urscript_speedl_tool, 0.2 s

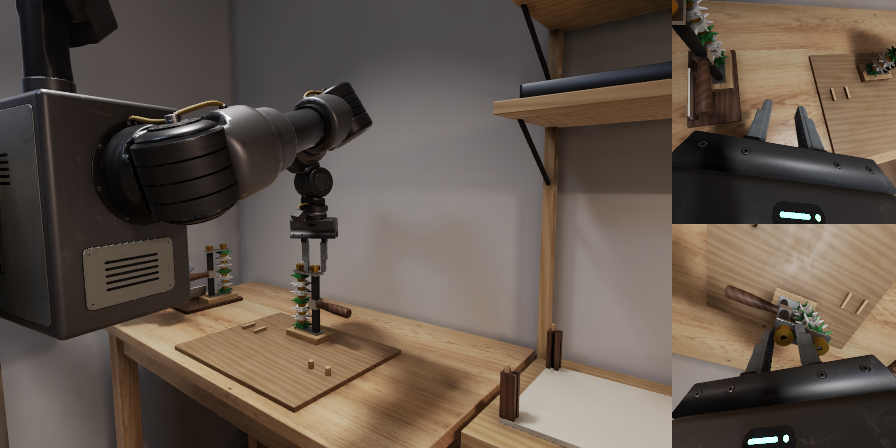R -55 219 1047, 0 100 0, -99 0 16, 31. L -430 249 1218, 63 71 33, 47 0 -88, 33. Base. Camera 418, 0 11 99, 100 2 0

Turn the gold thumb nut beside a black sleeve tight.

speedl(in_tool([0.000, 0.001, 0.002, -0.02, -0.03, -2.23]), a=5) # right
rq_move(162) # right
speedl(in_tool([0.000, 0.000, 0.000, 0.00, 0.00, 0.00]), a=5) # left
rq_move(179) # left
set_base([0.000, 0.000, 0.00])
